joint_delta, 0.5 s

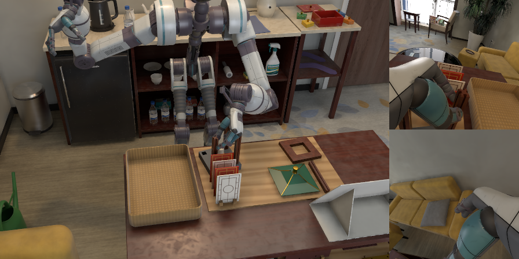R joints 9 59 85 129 71 -108 100, 394 -653 1257, 75 33 -58, 18 -94 -29, 119, tips 21 -14 152, 30 130 154, 6 130 155. L joints 69 15 -31 105 25 -75 71, 832 -48 960, 18 -66 -73, -96 -27 0, 5, tips 23 -41 153, 24 -76 155, 9 -56 79. Torso joints 402. Base. Camera 2075 -375 2015, -78 14 -61, 17 99 1

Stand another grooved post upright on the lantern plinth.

Rt500500500 L504500488493490486495495t500495499i500505499m500500500 B500500500
